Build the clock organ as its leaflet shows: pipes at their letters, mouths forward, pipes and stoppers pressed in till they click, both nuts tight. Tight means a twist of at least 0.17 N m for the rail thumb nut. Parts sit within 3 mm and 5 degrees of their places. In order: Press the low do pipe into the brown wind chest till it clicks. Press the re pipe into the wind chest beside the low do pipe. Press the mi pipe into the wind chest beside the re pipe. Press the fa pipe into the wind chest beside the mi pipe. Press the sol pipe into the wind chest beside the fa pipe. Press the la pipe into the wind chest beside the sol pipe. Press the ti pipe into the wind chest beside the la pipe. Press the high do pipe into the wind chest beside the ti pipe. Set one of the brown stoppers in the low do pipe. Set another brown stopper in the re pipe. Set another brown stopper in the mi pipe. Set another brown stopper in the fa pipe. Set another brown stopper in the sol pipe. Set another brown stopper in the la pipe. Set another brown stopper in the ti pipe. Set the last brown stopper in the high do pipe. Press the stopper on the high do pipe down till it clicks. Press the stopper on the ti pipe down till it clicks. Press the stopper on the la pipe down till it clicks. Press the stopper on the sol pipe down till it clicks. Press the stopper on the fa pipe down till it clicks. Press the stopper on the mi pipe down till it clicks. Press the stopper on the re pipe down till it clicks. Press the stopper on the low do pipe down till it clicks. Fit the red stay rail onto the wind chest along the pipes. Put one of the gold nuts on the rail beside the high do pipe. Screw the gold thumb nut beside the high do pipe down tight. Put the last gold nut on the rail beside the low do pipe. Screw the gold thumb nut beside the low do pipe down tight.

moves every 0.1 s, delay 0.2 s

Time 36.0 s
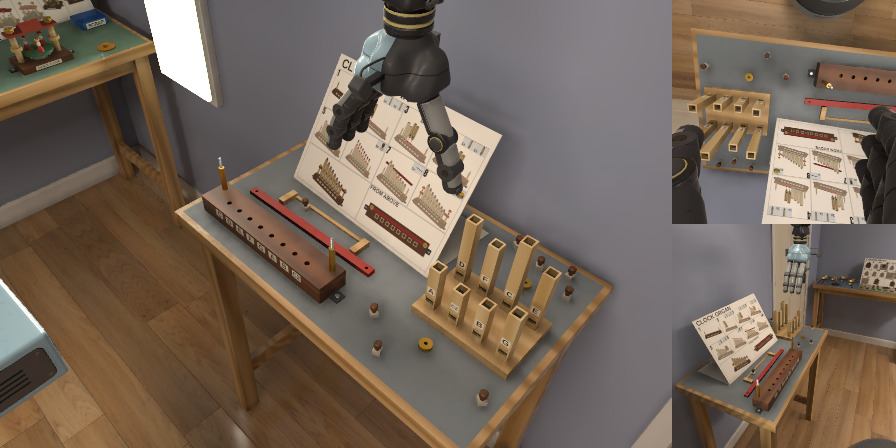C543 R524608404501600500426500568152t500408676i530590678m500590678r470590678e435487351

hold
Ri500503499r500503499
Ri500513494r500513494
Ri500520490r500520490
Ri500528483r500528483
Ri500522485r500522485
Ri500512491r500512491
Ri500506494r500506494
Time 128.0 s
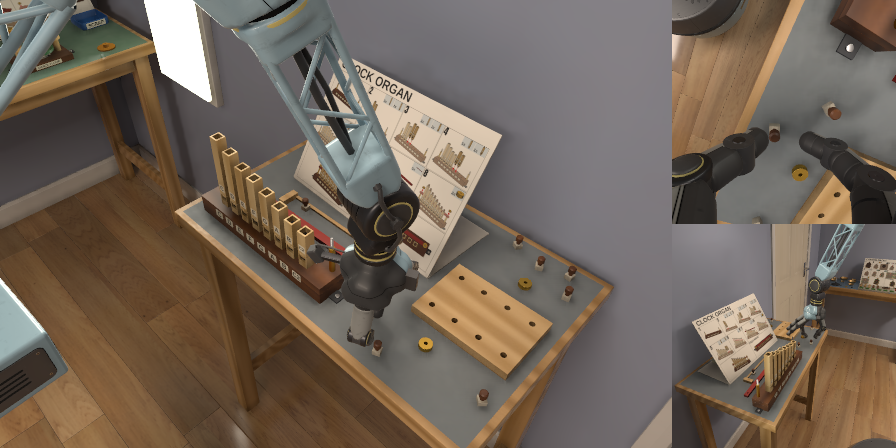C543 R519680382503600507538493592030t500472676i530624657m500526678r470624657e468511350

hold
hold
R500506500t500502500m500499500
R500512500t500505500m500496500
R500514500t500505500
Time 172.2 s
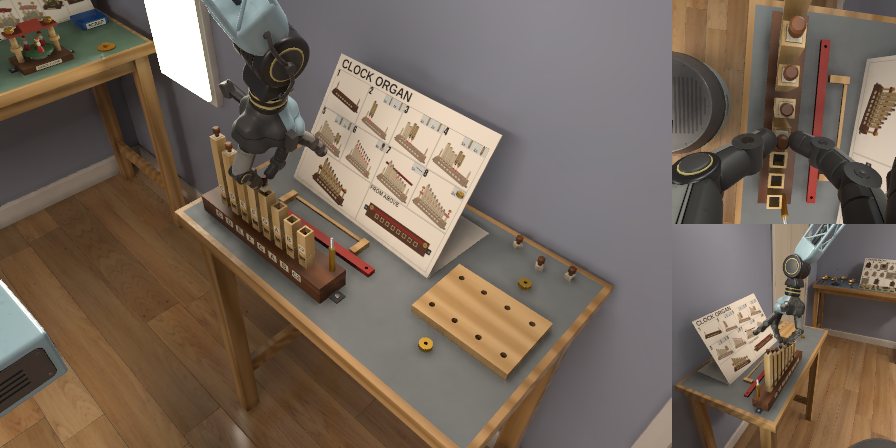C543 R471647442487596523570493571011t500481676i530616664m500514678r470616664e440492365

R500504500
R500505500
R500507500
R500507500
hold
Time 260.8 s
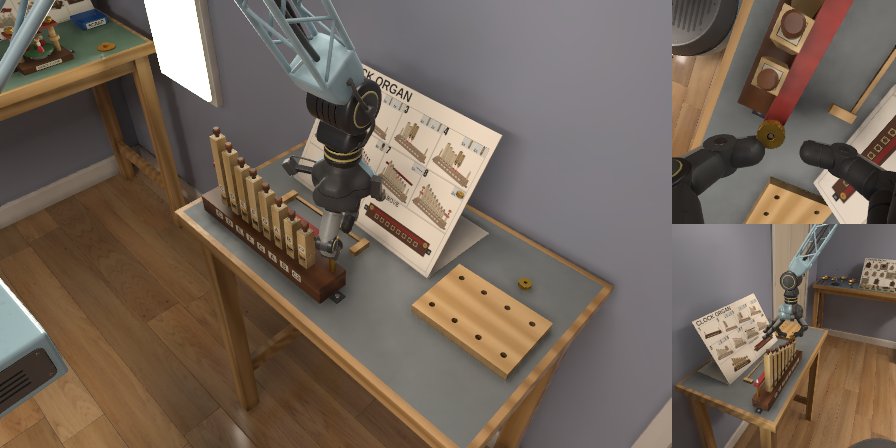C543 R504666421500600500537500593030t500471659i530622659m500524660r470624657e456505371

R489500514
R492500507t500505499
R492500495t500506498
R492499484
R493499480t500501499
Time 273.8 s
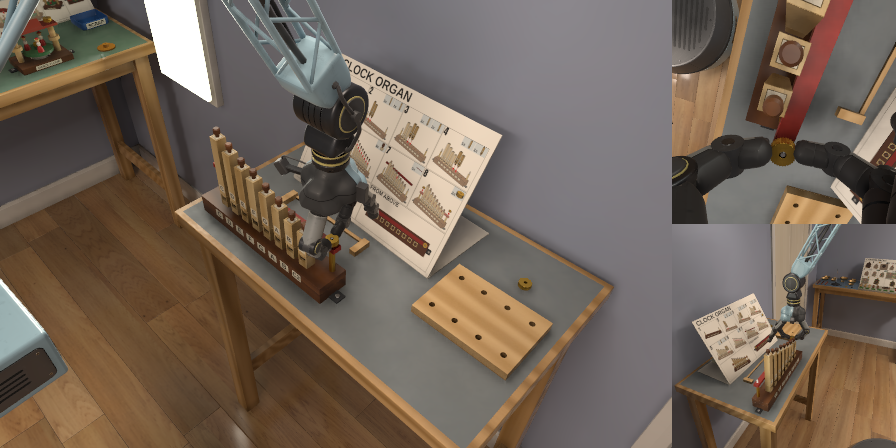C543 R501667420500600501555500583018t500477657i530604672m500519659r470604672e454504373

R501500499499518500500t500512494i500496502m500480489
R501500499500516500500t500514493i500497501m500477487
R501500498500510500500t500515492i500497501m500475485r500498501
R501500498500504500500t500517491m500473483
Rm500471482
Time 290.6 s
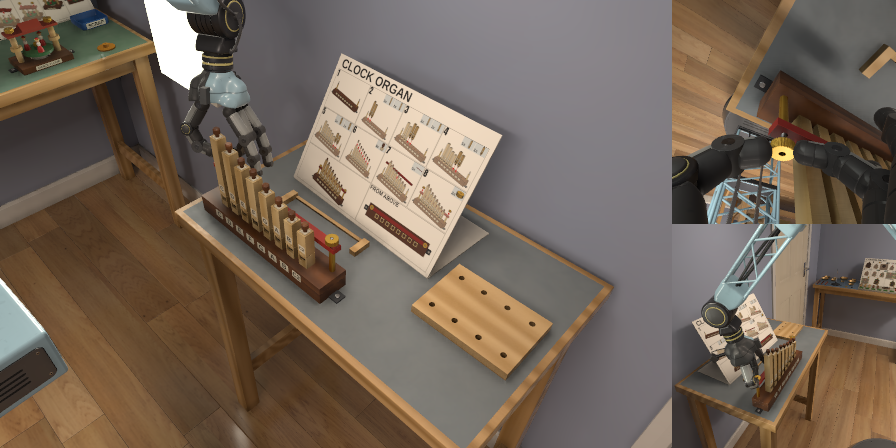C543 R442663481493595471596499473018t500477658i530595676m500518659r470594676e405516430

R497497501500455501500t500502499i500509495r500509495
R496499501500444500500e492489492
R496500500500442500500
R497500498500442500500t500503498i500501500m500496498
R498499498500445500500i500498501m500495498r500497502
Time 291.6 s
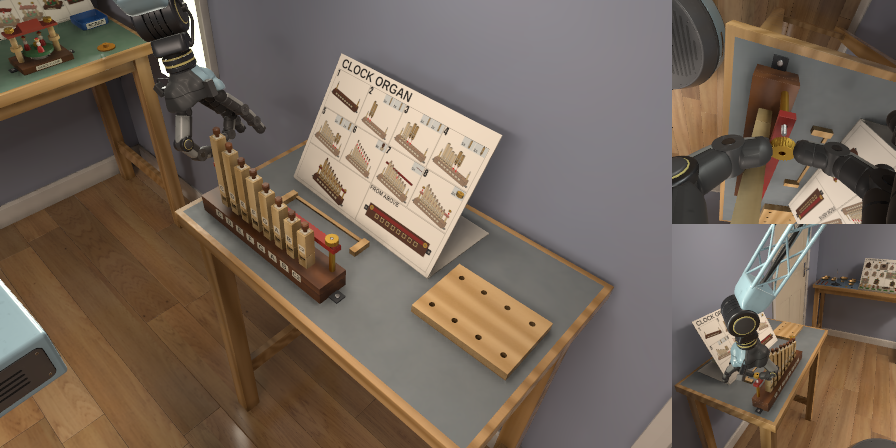C543 R442661481525595484555499584018t500478658i530603672m500518660r470603673e401506422

Ri500505498m500497499r500504498
R500500501498500499500i500508496r500507496
R498501501493500498500i500508496r500507496
R498502502491500497500
R499504501i500504497r500504498
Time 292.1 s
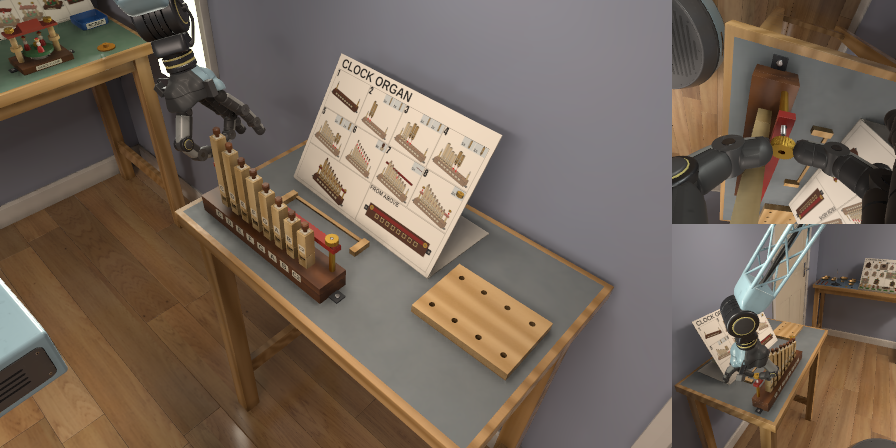C543 R442661481526595482555501583018t500478658i530605671m500518660r470604671e400508424

R500504500
R500504498
R500506500
R500506500
R501505500
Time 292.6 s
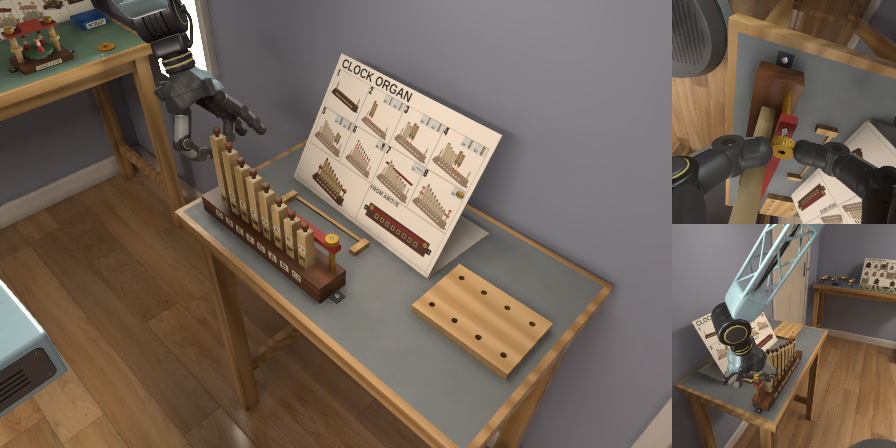C543 R441663481528593476555505583018t500478658i530609668m500518660r470610669e399511427

R501504500
R501503500500512500500
R502501501500535500500
R504501501500552500500m500496499r500500499
R504501500500558501500i500499501m500495498r500499500
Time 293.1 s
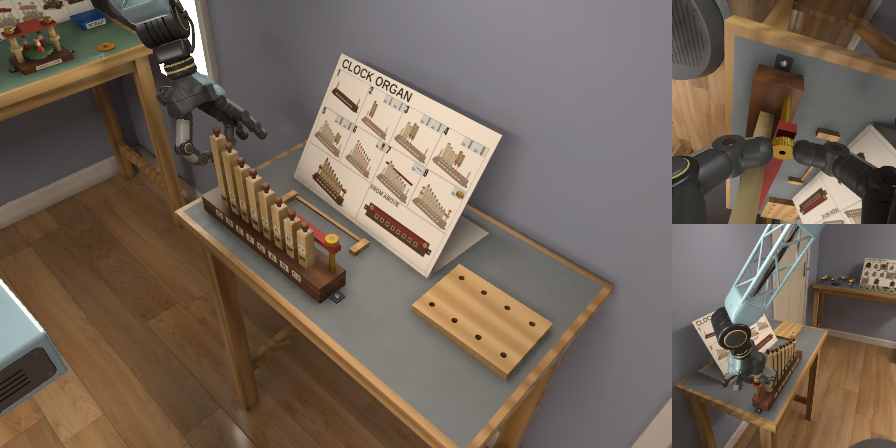C543 R441665481525593473565505576017t500478657i530610668m500518660r470610669e400514430

R504500499500559501500t500502499i500497502r500497501
R504500498500559500500i500495503m500494498r500495503
R503500498500546500500t500503499i500492504r500494504
R501500498500524501500i500492505m500493497r500494504
Ri500493504r500493504
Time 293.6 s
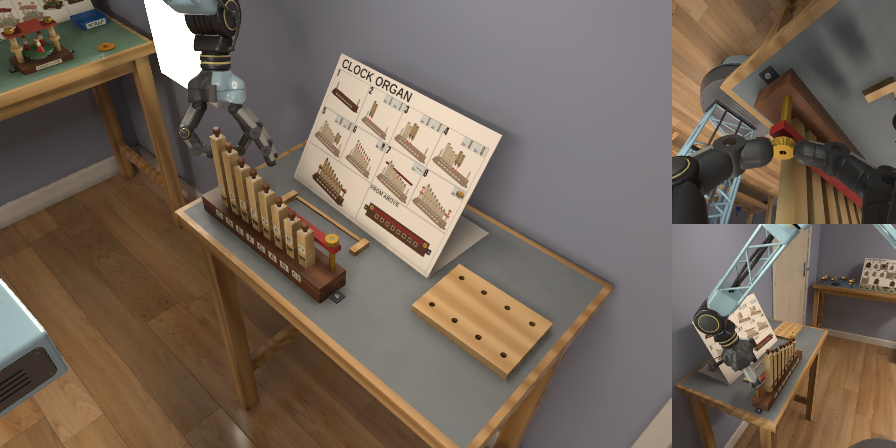C543 R443665481490593464599505484017t500478657i530606670m500518660r470606670e409521434

R499500499500501500500i500494503r500493503
Ri500495502
Rr500496502
R499501499500499500500t500501500i500500501m500497499r500500501
R499500499500498500500t500499500i500502499m500499500r500502499
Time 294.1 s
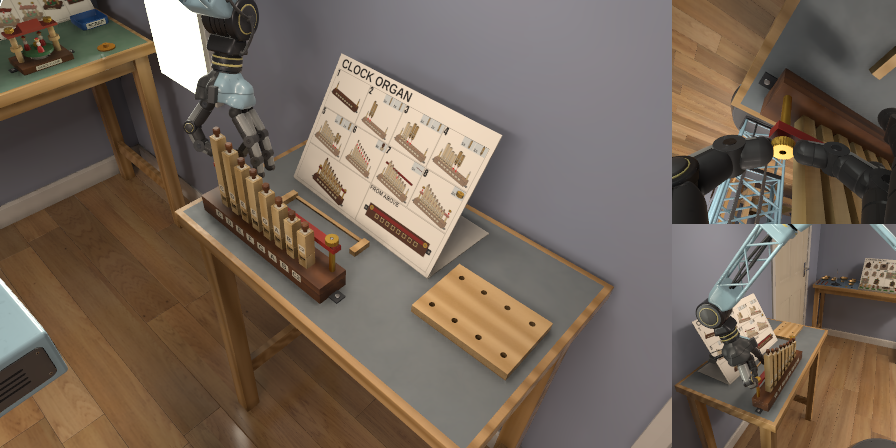C543 R443665481485593466596505473017t500478658i530596675m500518660r470596675e410521433

R498502498504487498500m500501500
R498504496511469495500t500499500
R498503495513455494500t500499500m500502500e486474480
R499502495508448497500t500498501m500502500r500501500
R500501498502457499500t500495500m500505500
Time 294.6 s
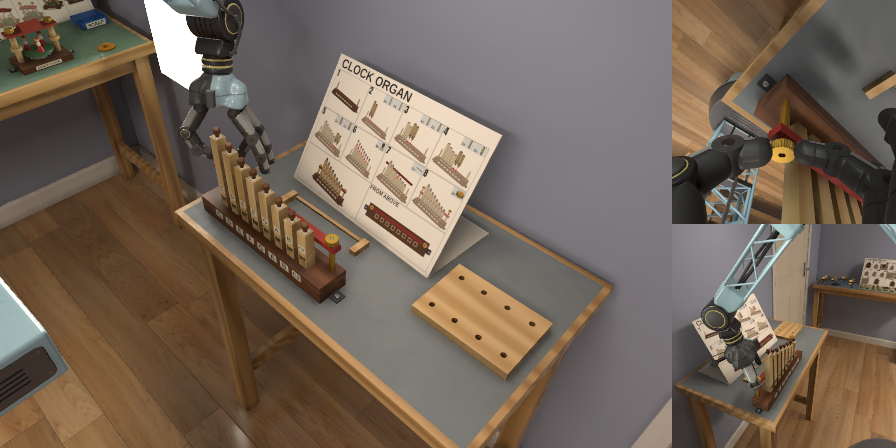C543 R442666481501597474599501510020t500477657i530598675m500520660r470598675e406515429

R500500500500477500500t500495500m500505500
Rt500496500m500503500
Rt500499500i500507497r500506497
R500500500t500501500i500514492r500516491
R496500500i500516490r500516490
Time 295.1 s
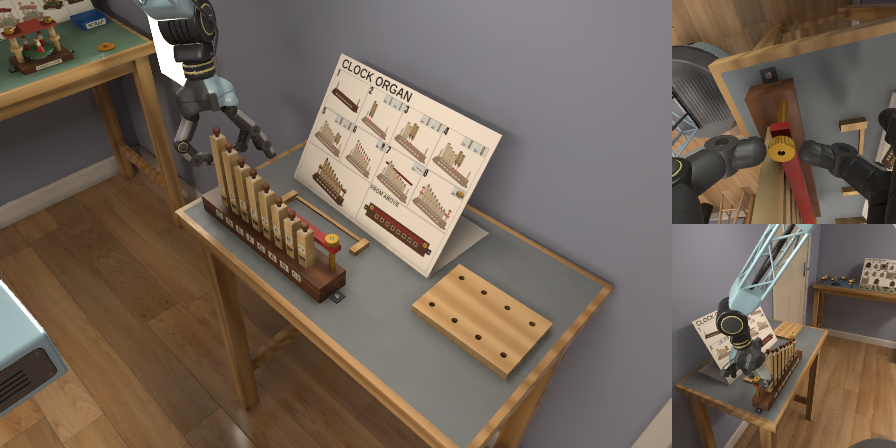C543 R443666480511597479588500547029t500472657i530599674m500525660r470600674e405512426

R491500500i500516489r500514490
R491500497i500513491r500506495
R498500492i500509493r500507494
R502501486i500505496
R500501483m500496499
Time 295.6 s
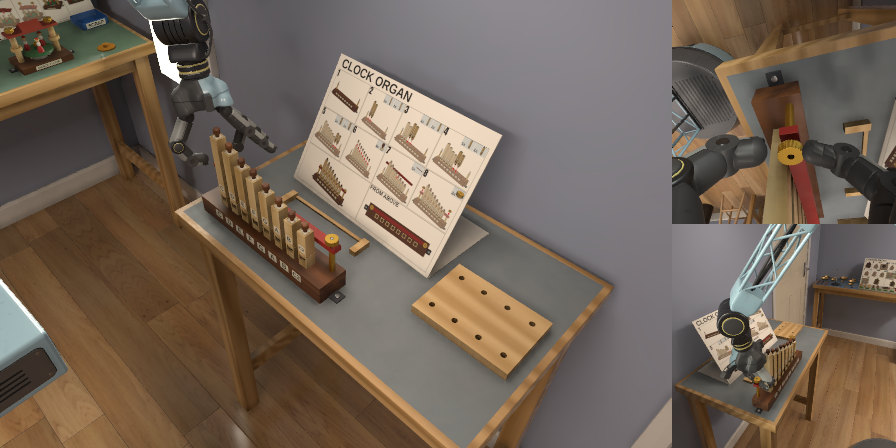C543 R440666480511597479588500547031t500473657i530622659m500528661r470614666e404511426

R502500488i500503497
R510500498i500502498m500493498
R518500507m500492498
R521500511i500503497m500496499
R513500510m500501500
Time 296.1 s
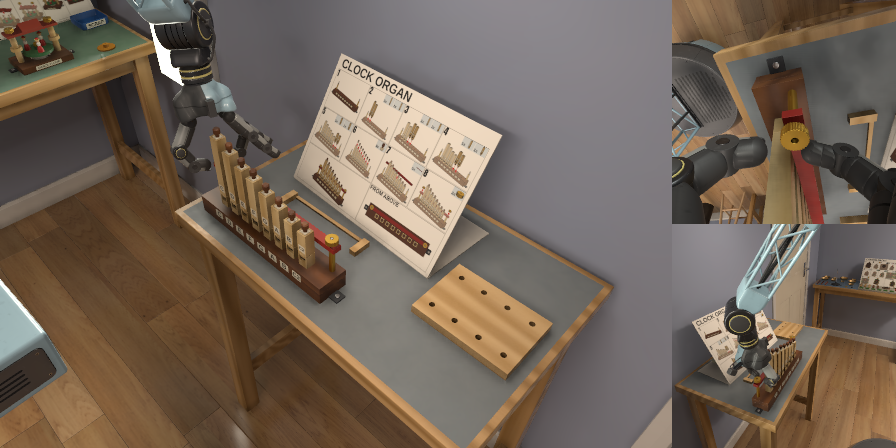C543 R444666477511597479588500547027t500473657i530622660m500523660r470615666e406511425

R500500508t500501500
R492500510t500504499
R490501514t500506499i500504496
R494501517500501499500
R501500518t500508498
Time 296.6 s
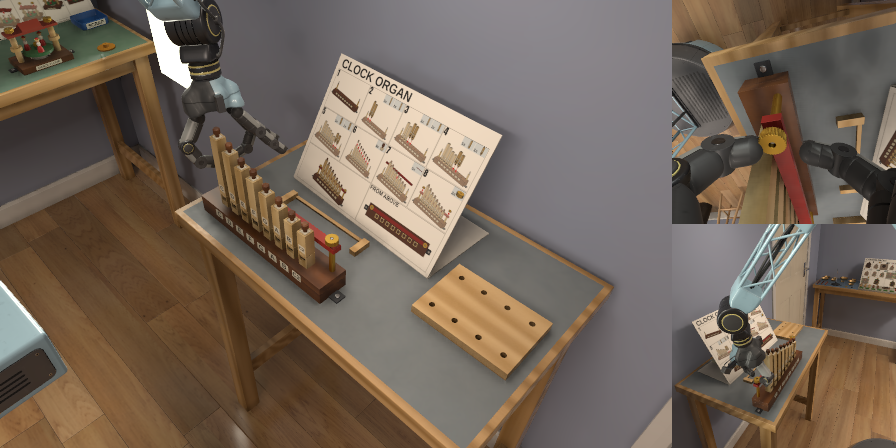C543 R444666481511597479588500548032t500469659i530622660m500524660r470615666e406512426

R499500512
R491500501t500508497
R484500492t500507497
R480499487
R487499488t500499500
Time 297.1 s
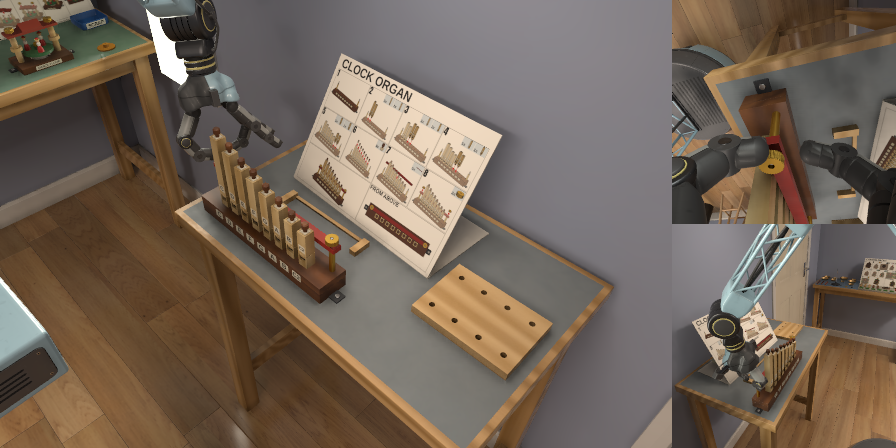C543 R441666484512597479588500547025t500476657i530622660m500524660r470615666e403513428

R501500491t500496501
R510501490
R511500486t500497501m500496499
R506499485m500496499
R500500484m500494499
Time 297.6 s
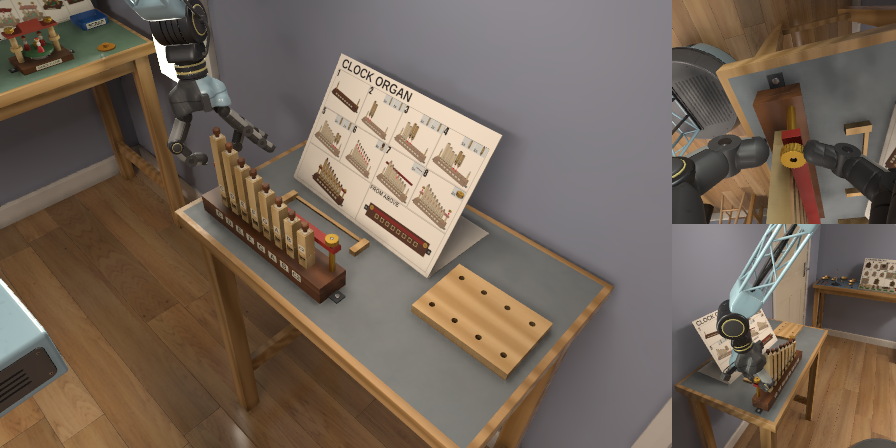C543 R440666479512597479588500547031t500474657i530622660m500528661r470615666e403511426

R502501489
R510500497m500491497
R518500506
R521500511
R513501511m500501501
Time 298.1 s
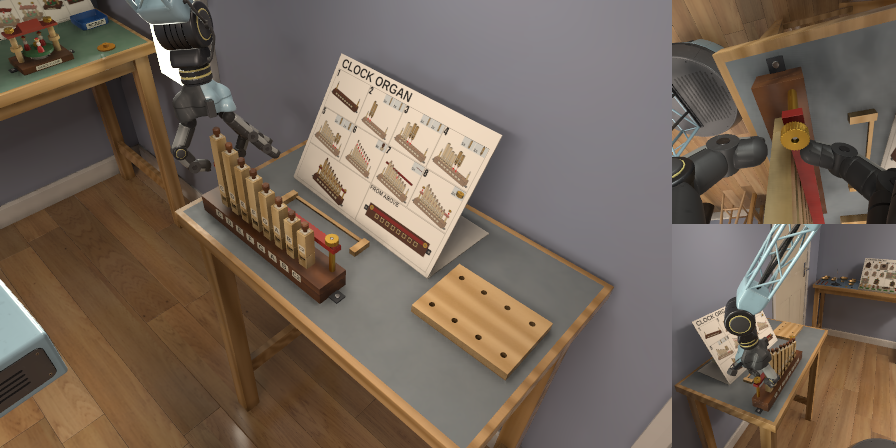C543 R444666476512597479588500547026t500473658i530622660m500522659r470615666e405511425

R499500508m500503501
R492499510t500504499
R490500514t500505498
R495500517t500506497
R500500518t500507497
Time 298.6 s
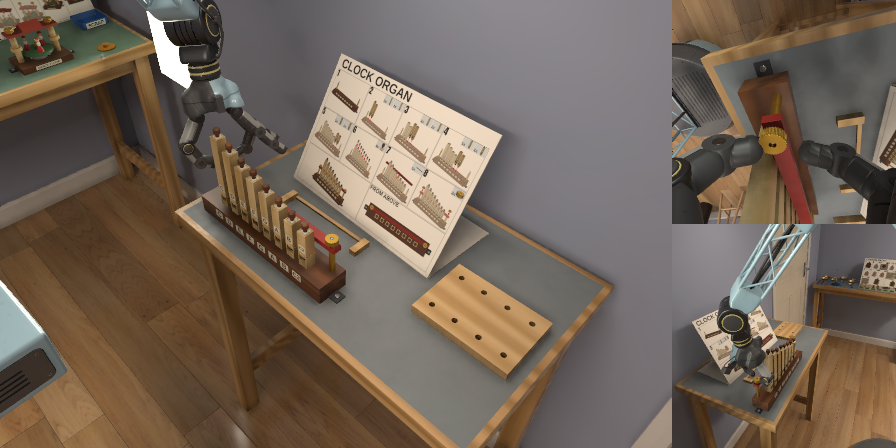C543 R445666480511597479588500547031t500469660i530622660m500524660r470615666e405513427

R499500512t500508497
R492500502t500508497
R484499493t500507497
R480498488
R487498488t500499500
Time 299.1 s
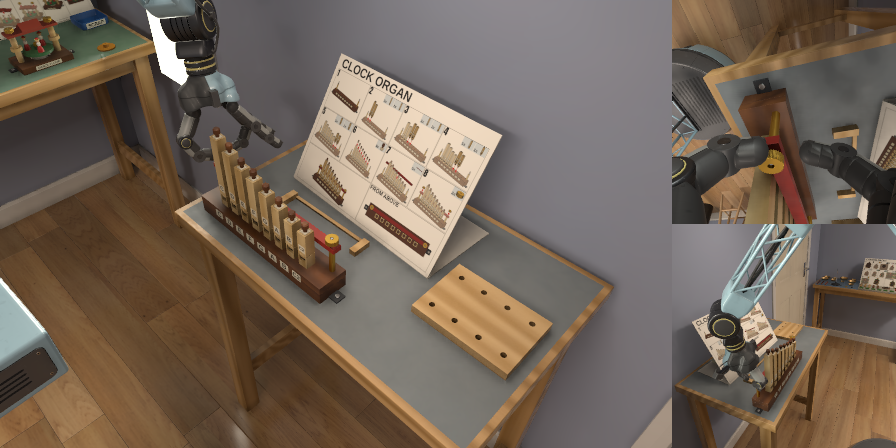C543 R441667484512597479588500547025t500476657i530622660m500524660r470615666e403514428

R501500491t500497501
R510501490t500496502
R511501486m500496499
R506500484
R500500484m500495499
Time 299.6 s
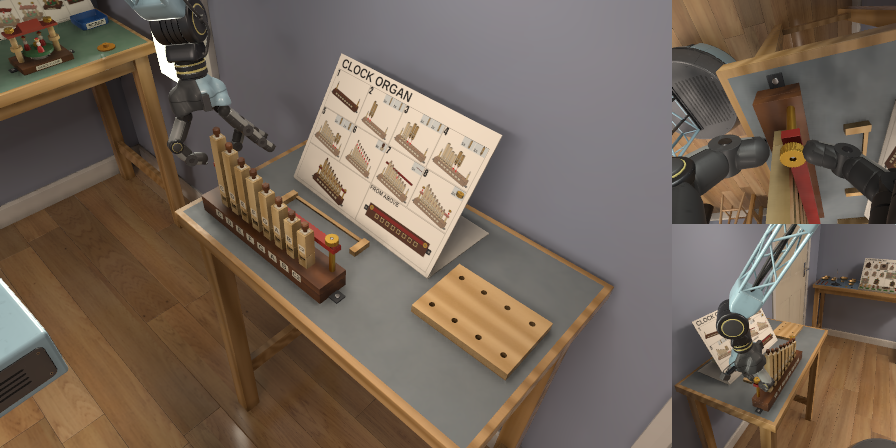C543 R440666479512597479588500547030t500474658i530622660m500528661r470615666e403511426

R502500489m500494498
R510500497m500492498
R518500506m500492498
R521501511m500497499
R513501511m500501500
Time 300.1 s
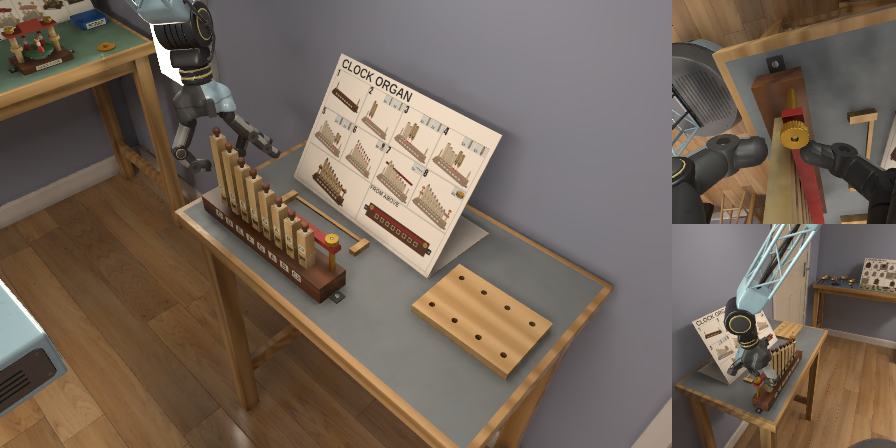C543 R445666476512597479588500547026t500473658i530622660m500522660r470615666e405510425

R499500508m500503501
R491499510
R489500515t500505498
R494500518t500506497m500501500
R500500518t500507497
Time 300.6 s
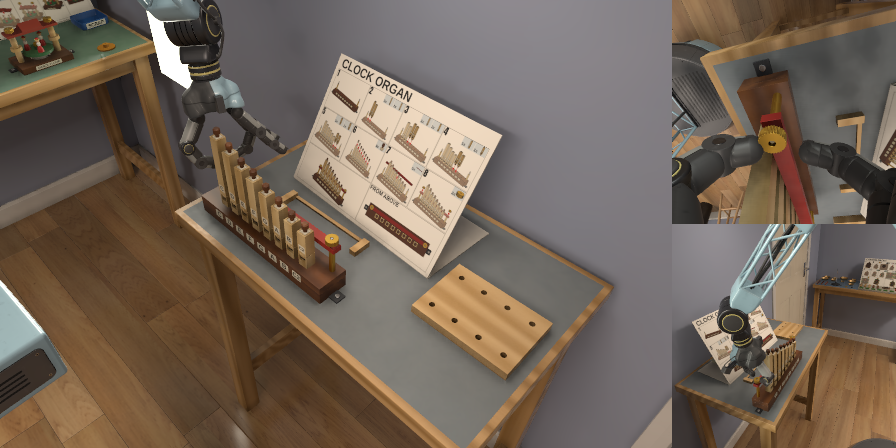C543 R445666480511597479588500547032t500469660i530622660m500524660r470615666e405513427

R500500511t500508497
R492500502
R485500493t500509496
R481499488t500504498
R487500488t500499501
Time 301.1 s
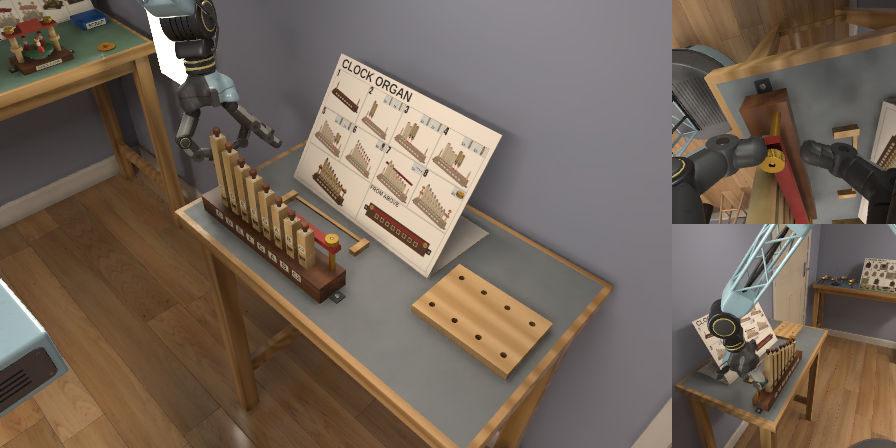C543 R441666484512597479588500547026t500475657i530622660m500524660r470615665e403513428

R501500491t500497502
R510500490
R511500486m500496499
R506500484m500495499
R500500484t500499500
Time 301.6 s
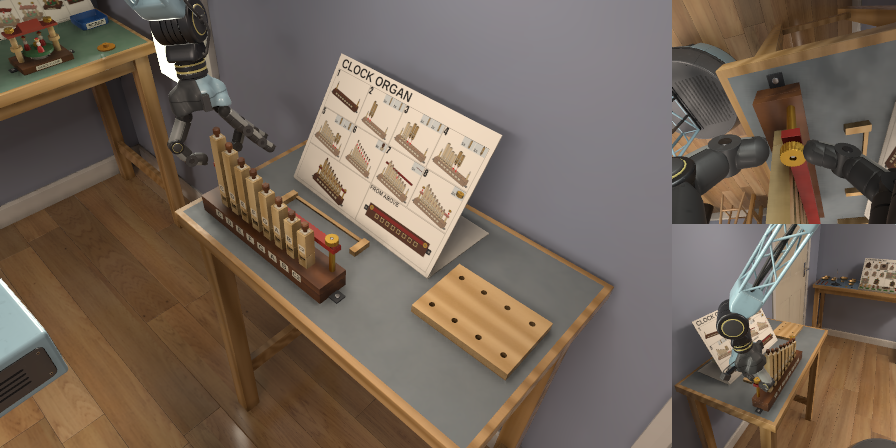C543 R441666479512597479588500547030t500474658i530622660m500528661r470615665e402511426

R502500489m500493498
R510500498e509501498
R513500504m500493497
R509500504m500497499
Rm500501500
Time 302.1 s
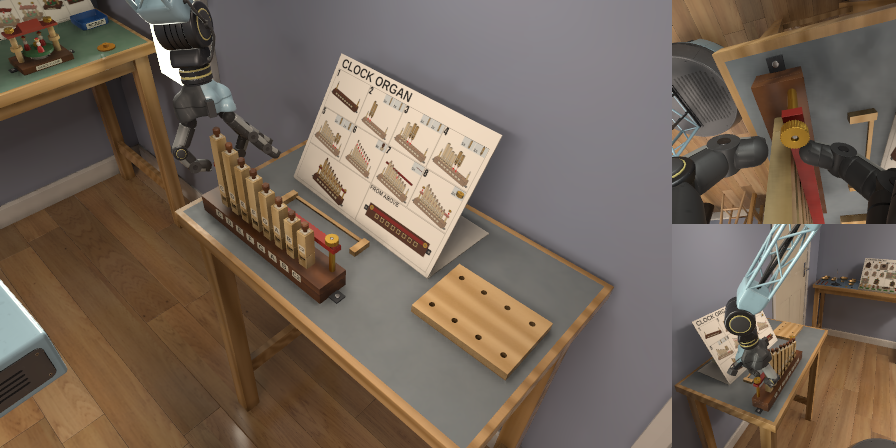C543 R444666476512597479588500547025t500474658i530622660m500522659r470615665e405510424

R500500500m500503501
hold
hold
R507500504
R513501509
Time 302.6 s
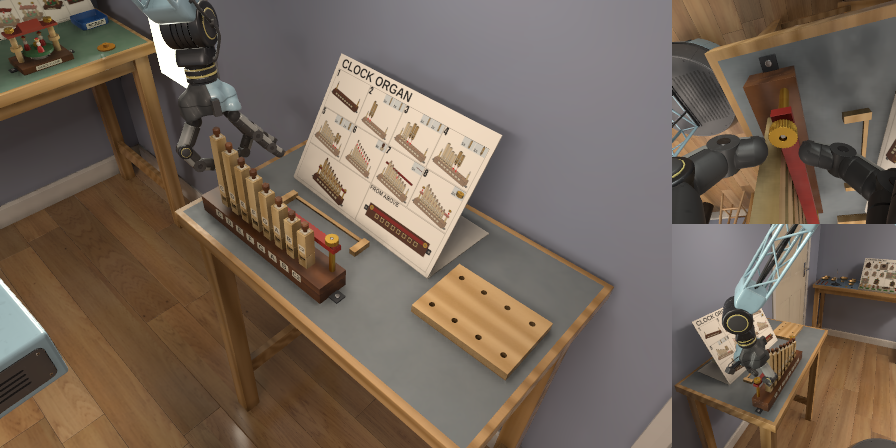C543 R445666476512597479588500547027t500473658i530622660m500524660r470615665e406511425

R506501509
R494500508
R489499512
R491500516t500505498
R497500518
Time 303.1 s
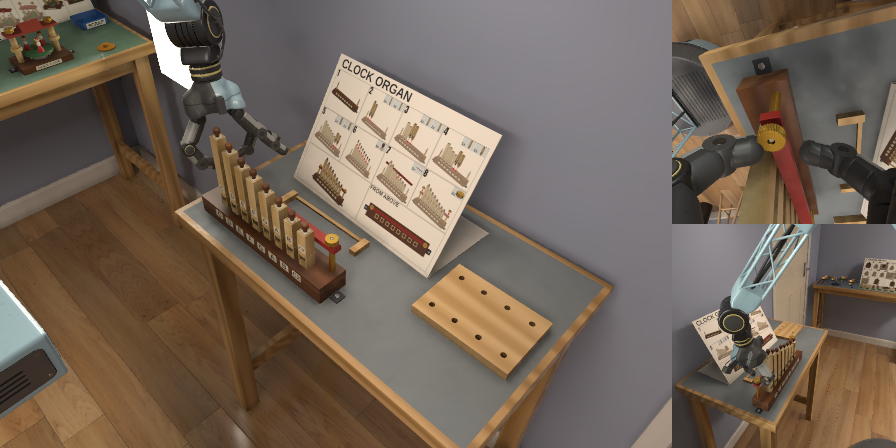C543 R445667480512597479588500547031t500470659i530622660m500524660r470615665e406512426

R501500516t500507497
R496500507
R488499497t500508497
R482498490
R483498488
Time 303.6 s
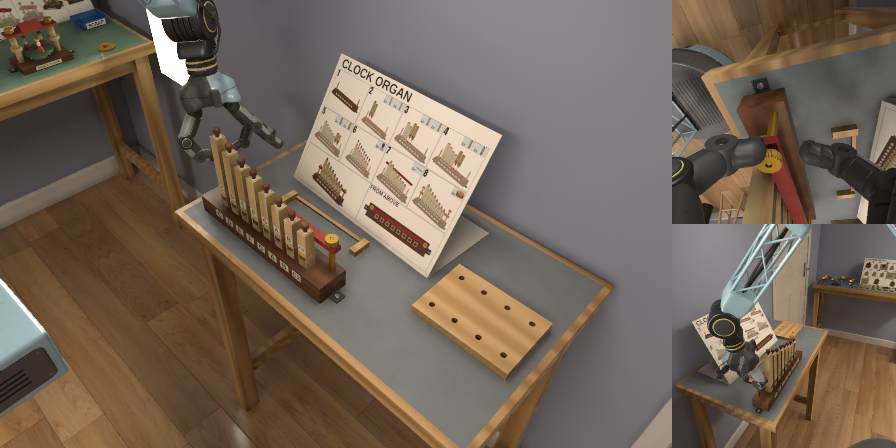C543 R442667485512597479588500547026t500475658i530622660m500524660r470615665e404514428

R495500491t500498501
R507501492t500497501
R511501489
R509500486t500498501m500497500
R503499485
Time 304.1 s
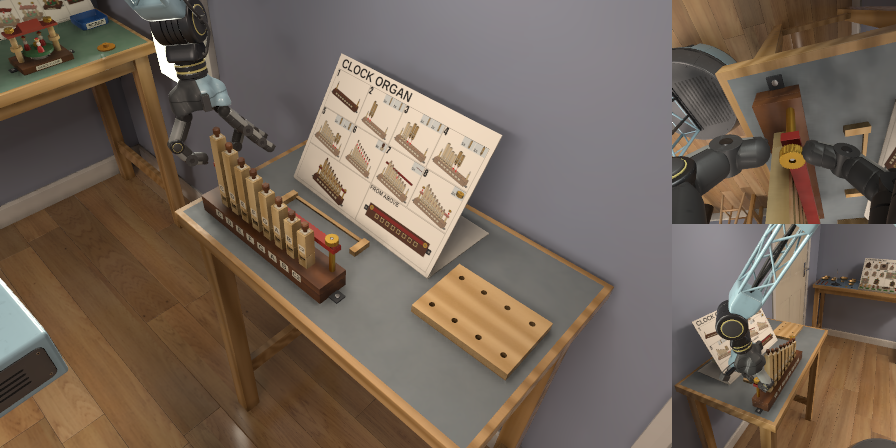C543 R440667480512597479588500547028t500475657i530622660m500526660r470615665e403512426

R500500485m500496499
R505500492t500499500
R513500501m500494498
R519500509
R517500511m500500499
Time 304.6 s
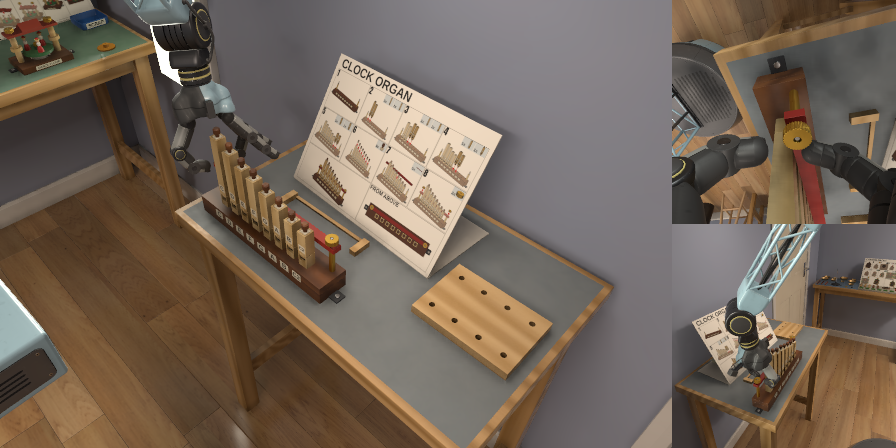C543 R444666476512597479588500547027t500474658i530622660m500524660r470615665e405510425

R505500509m500502500
R494500508
R490501512t500504499
R492501516t500505499
R497500517t500506499
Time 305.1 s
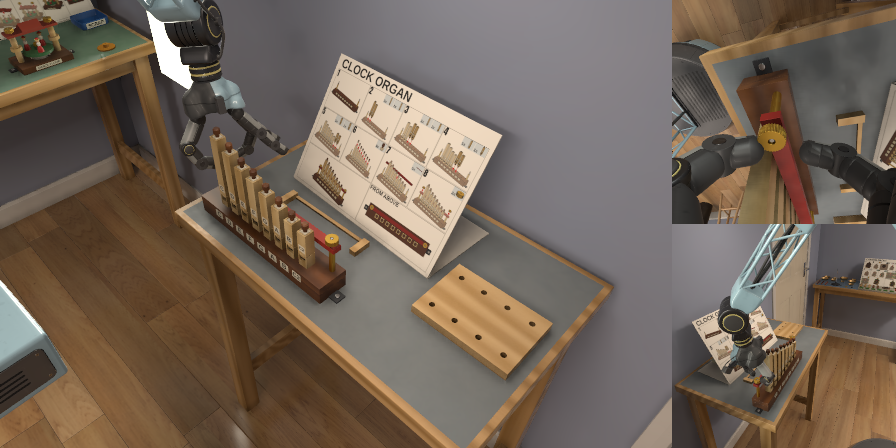C543 R445667480511597479588500547031t500470659i530622660m500524660r470615665e406512426

R501500515t500507498
R496500507t500508497
R488500498
R483499491t500506497
R484498488
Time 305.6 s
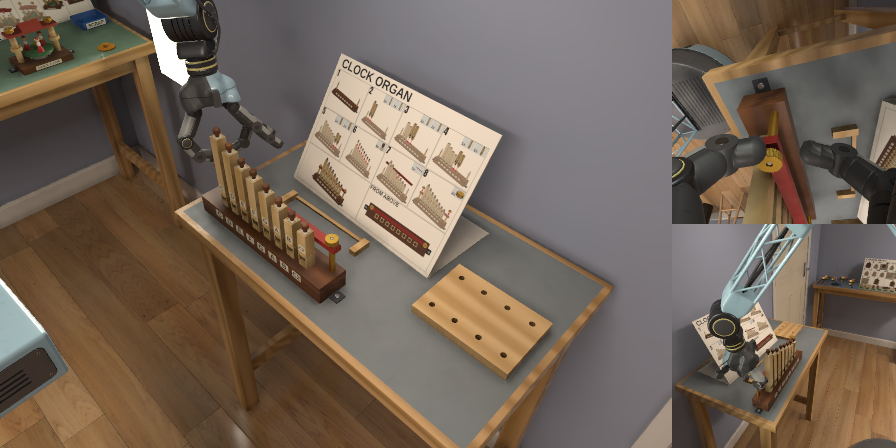C543 R442667485512597479588500547026t500475658i530622660m500524660r470615665e404514429

R495499490t500498501
R507500492t500496501
R511501489m500497500
R509500486t500498501
R503500485m500497500
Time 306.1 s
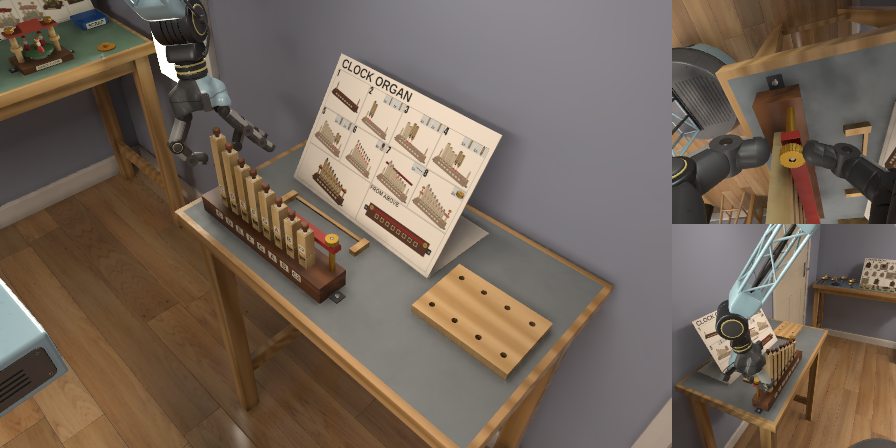C543 R441667480512597479588500547029t500474657i530622660m500527660r470615665e403512426

R500500486m500496499
R505500493m500495498
R513500502m500494498
R518500509
R517500510m500501500
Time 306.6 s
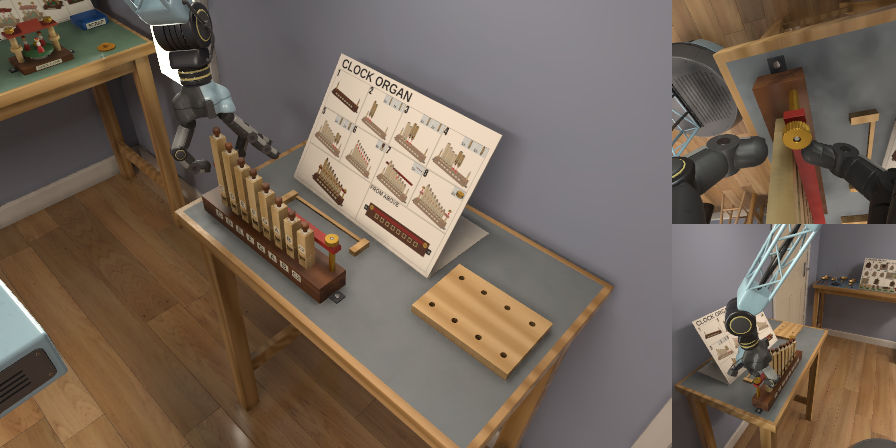C543 R444667476512597479588500547027t500473658i530622660m500524660r470615665e405510425

R505500508
R494500508
R489500512t500503498
R491500516t500504498
R497499518
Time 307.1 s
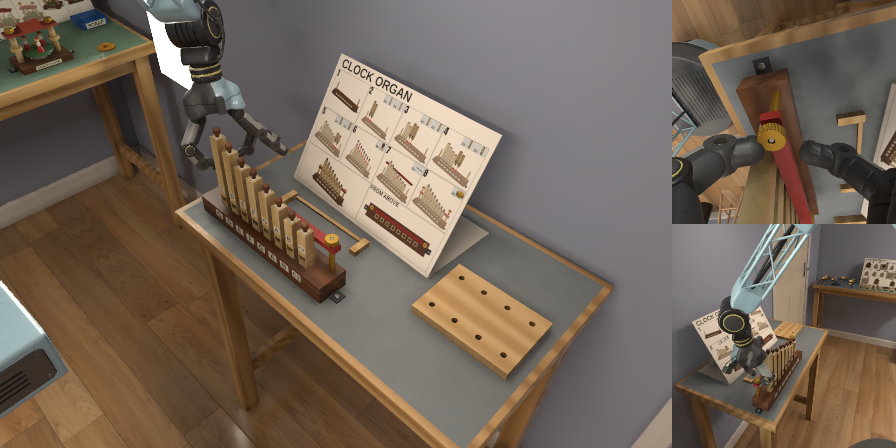C543 R445667479511597479588500547031t500470659i530622660m500524660r470615665e406512427

R501500516t500506497
R496500507t500507497
R489500498
R484499491t500507497
R484499488t500501500
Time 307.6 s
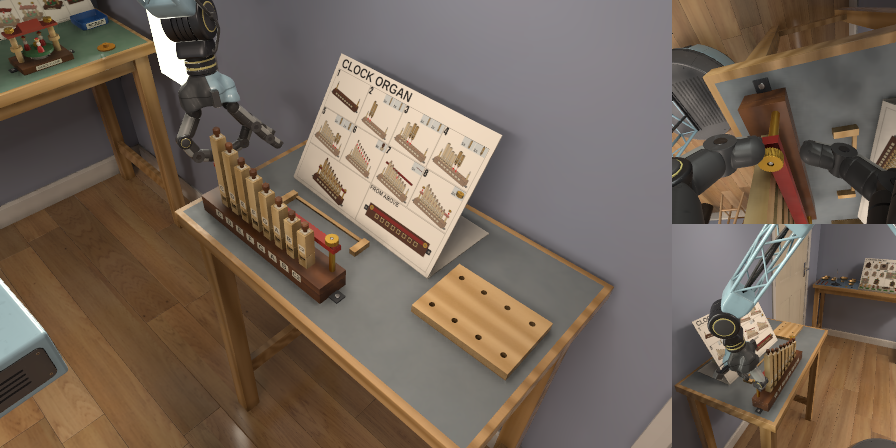C543 R442667485512597479588500547027t500474657i530622660m500524660r470615665e404514429

R495500490t500498501
R507500492m500499500
R512501489
R509500486m500496500
R502500485
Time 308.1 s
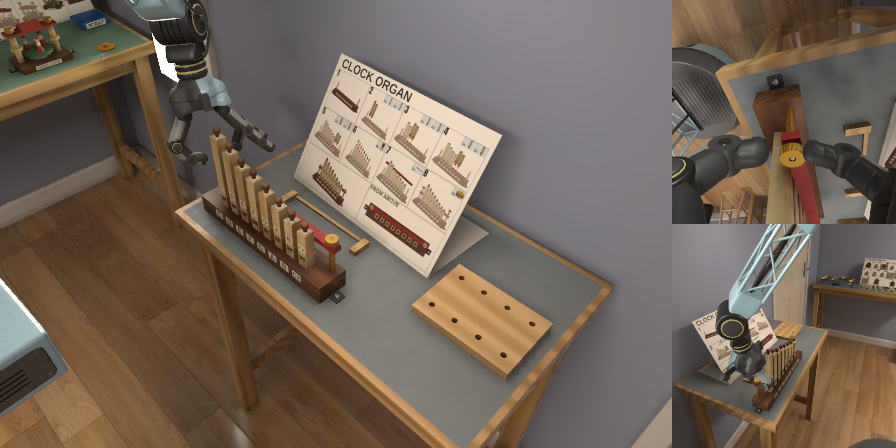C543 R441667480512597479588500547029t500474657i530622660m500527660r470615665e403512427

R499500486m500496499
R505500493
R513500502m500494498
R519500509
R517500511m500501500
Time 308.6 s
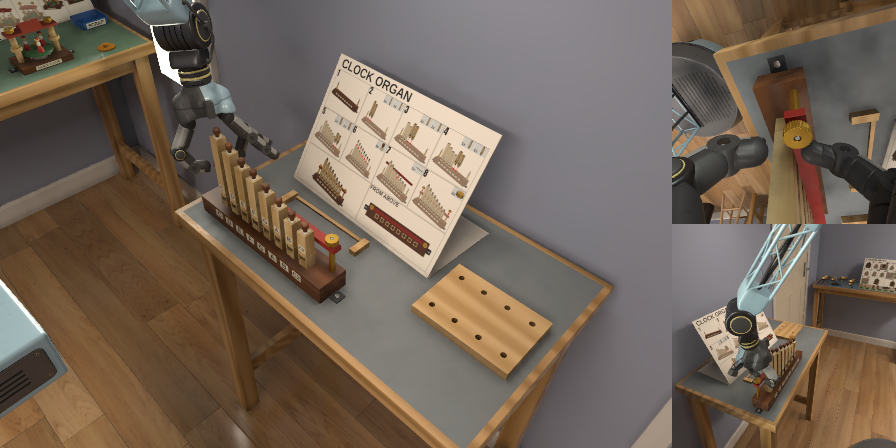C543 R444667476512597479588500547027t500474657i530622660m500523660r470615665e404510425

R505500509
R493500508t500501500
R489500512t500503499
R491500516t500504499
R497500518
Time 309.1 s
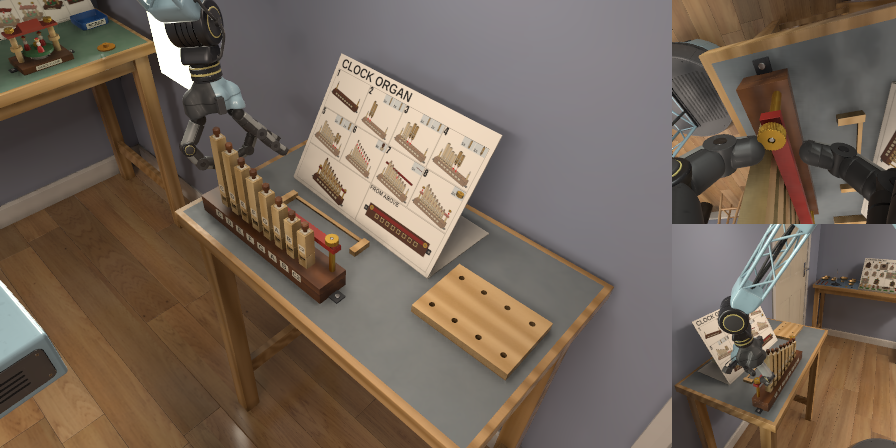C543 R445667479511597479588500547031t500470659i530622660m500524660r470615665e405512427

R501500516t500506498
R496500507
R490501499t500508497e498497498
R490500496t500507497
Rt500501499
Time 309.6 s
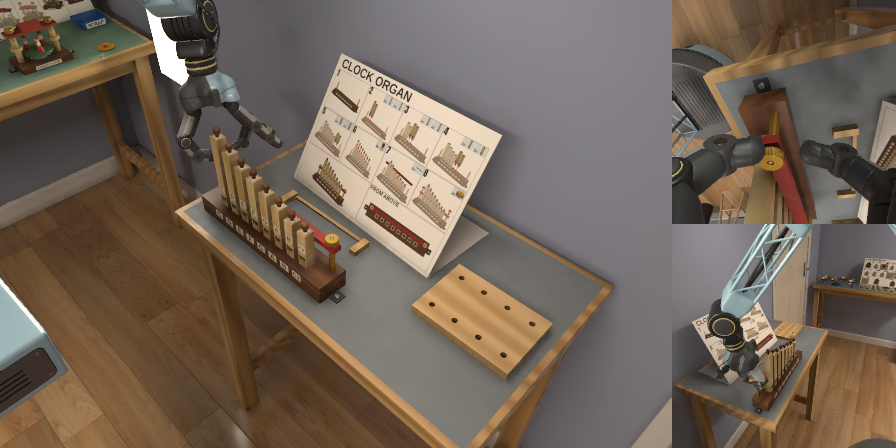C543 R442667485512597479588500547027t500474658i530622660m500524660r470615665e404514429

Rt500498501
hold
R499500498
R493500494
R488500491
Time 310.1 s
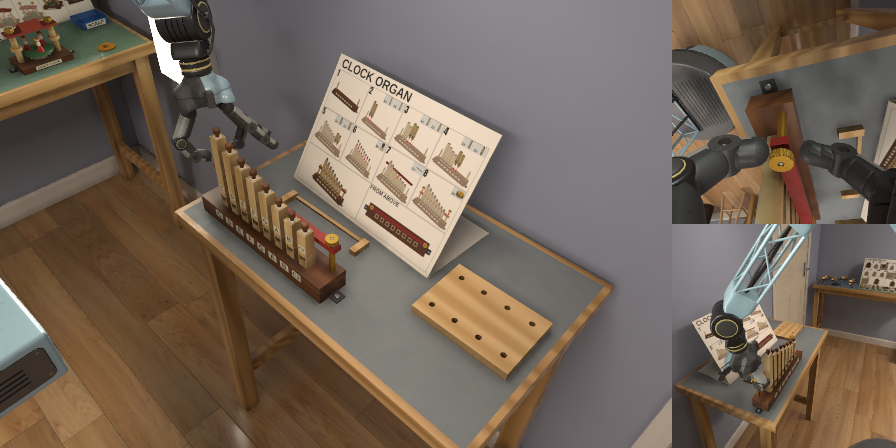C543 R440667484512597479588500547027t500474658i530622660m500524660r470615665e404513428

R495499491
R506499492
R511500489m500496499
R509500486m500496499
R503500484500500500500m500496499
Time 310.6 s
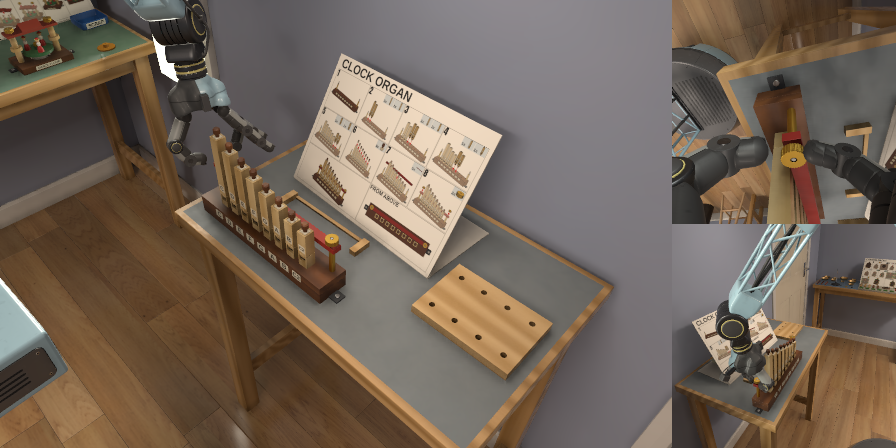C543 R440667480512597479588500547030t500474658i530622660m500527661r470615666e403511426

R500500485m500495498
R505500492m500493498
R513500502
R518500508m500494498
R516500509m500499500
